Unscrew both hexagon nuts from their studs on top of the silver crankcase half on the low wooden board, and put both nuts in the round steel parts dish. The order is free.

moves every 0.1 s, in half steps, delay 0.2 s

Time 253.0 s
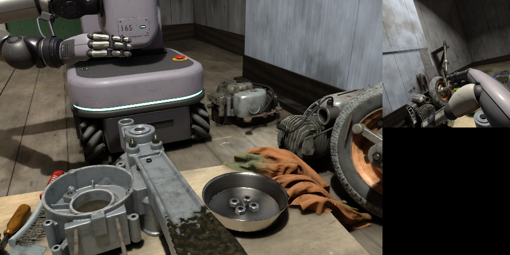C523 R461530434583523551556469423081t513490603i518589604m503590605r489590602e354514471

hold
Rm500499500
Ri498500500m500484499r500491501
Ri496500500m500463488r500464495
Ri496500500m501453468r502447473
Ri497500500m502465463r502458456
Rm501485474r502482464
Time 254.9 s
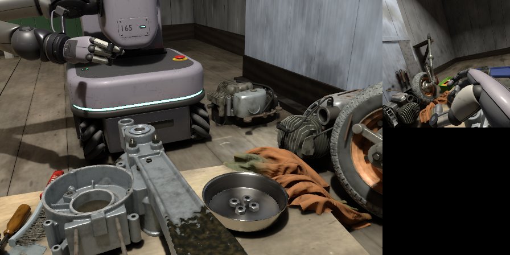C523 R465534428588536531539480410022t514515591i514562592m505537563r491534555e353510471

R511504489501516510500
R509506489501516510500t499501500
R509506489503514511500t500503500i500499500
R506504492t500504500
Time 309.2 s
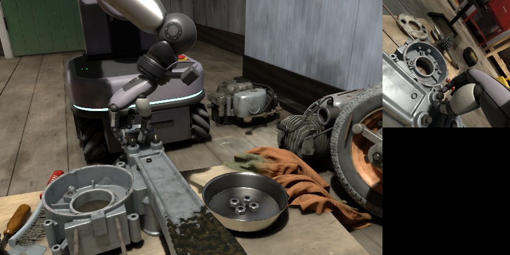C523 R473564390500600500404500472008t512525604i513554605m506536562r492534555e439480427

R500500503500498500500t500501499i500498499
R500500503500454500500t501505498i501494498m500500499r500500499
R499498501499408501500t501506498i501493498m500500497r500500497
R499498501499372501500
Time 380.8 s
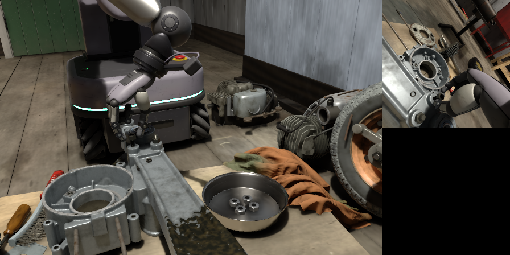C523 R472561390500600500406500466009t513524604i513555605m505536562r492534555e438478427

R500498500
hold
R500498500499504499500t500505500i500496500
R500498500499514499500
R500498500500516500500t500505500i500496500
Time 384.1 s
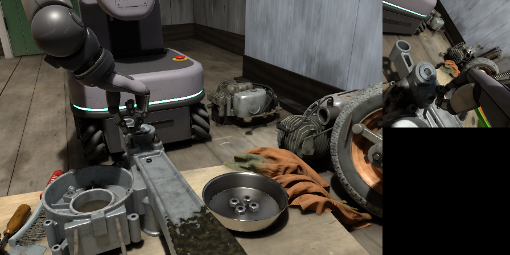C523 R473556390500600500584500554003t511529604i513550605m505538555r492536548e423469426

hold
hold
hold
R516498499499508496500
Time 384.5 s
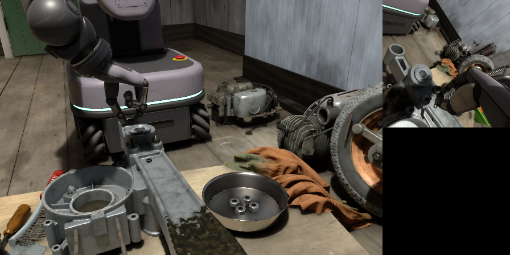C523 R473554390500600500587500550003t512528604i513550605m505538555r492536548e423467426

R531498497497516491500
R555500496494528486500
R572500494493536482500
R584498494492542477500
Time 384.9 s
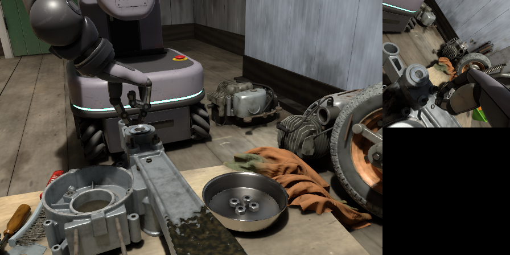C523 R477554389504600499590497544003t512528604i513550605m505538555r492536548e423467426

R588498492492544477500
R588498492490544476500
R591498492490544476500
R591498492490544476500
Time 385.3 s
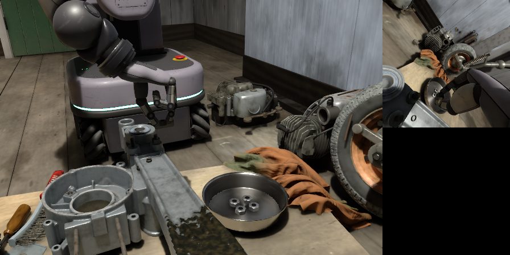C523 R491554388514599492597488522003t512528604i513550605m505538555r492536548e423469426

R591498492490544476500
R591498492490544476500
R589500494492546477500
R588504492495546477500
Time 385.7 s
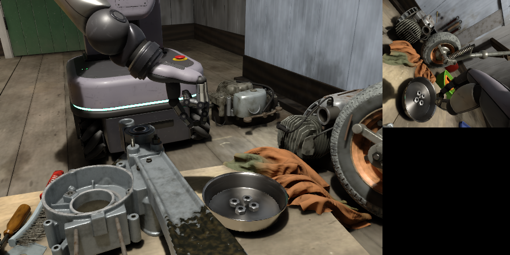C523 R506554386524595482597475500003t512528604i513550605m505538555r492536548e423474425

R584508494497546480500
R576514492500548483500e518606504
R569522491506548486500
R559532492511548489500
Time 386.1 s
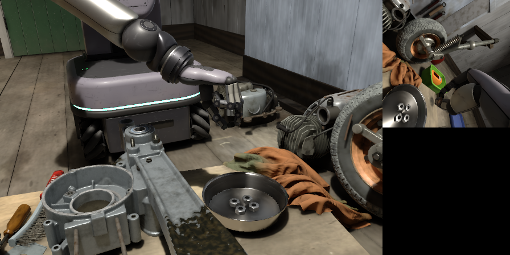C523 R519555384529592474591465476003t512528604i513550605m505538555r492536548e425488424

R551544492516546493500
R544564493518544496500
R537582495518540496500
R525590497511528497500
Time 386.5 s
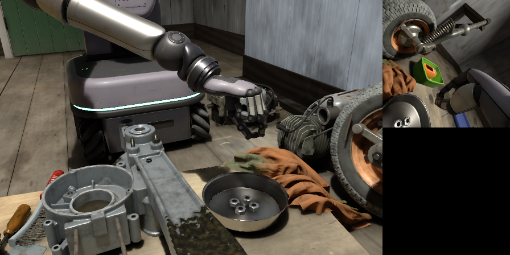C523 R528562383526593474579464451003t512528604i513550605m505538555r492536548e432500427

R514586500507516499500
R504560501
R501532501
hold
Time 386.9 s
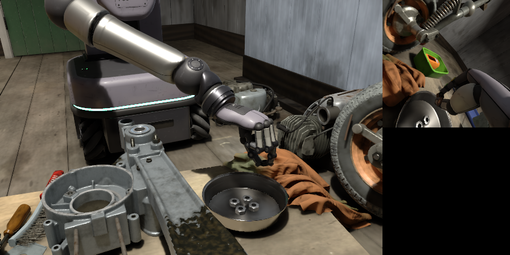C523 R531576382524594476572466440003t512528604i513550605m505538555r492536548e441510433

hold
hold
R500500500e497510503
R500510500e497520503
R500526500e497534503
